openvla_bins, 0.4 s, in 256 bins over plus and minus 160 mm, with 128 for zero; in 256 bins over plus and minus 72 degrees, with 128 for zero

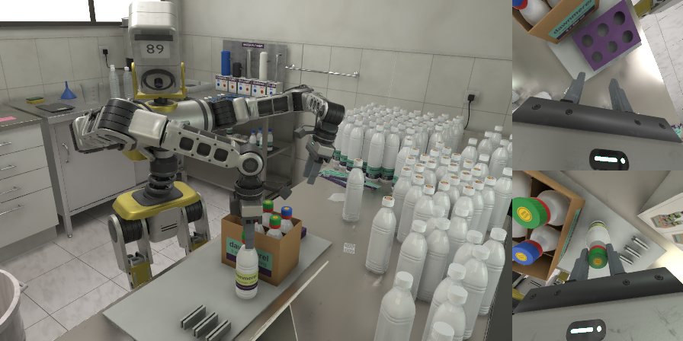R -19 169 936, -2 92 38, 15 38 -91, 30. L 164 20 1188, -28 90 33, -14 -38 91, 44. Base. Camera 687, 3 -92 -38

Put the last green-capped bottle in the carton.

129 98 115 128 128 128 47 128 128 128 128 128 128 103 128 128 128
